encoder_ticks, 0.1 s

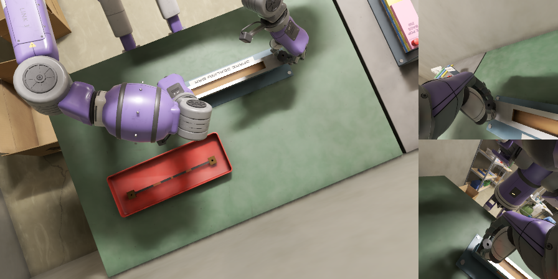R joints 125 11 -103 75 128 -101 -124, 442 -15 71, 0 0 -100, -99 -11 0, 20, tips 15 29 124, 24 64 125, 7 65 126, -10 43 56. L joints 138 72 -116 134 52 -90 107, 442 305 71, 0 0 -100, -74 -68 0, 21, tips 15 -29 124, 23 -64 125, 6 -64 125, -10 -42 56. Torso joints 381. Base. Camera 649 -2 933, -8 4 -100, 38 92 1
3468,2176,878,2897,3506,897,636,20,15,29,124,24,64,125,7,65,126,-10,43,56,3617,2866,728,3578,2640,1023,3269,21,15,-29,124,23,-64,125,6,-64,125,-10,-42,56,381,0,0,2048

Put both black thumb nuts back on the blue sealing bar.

3471,2277,876,2974,3564,1072,891,5,16,44,120,23,58,123,6,56,122,-10,42,56,3638,3004,713,3587,2625,1261,2876,6,16,-43,120,22,-58,124,6,-58,123,-10,-41,56,382,0,0,2048
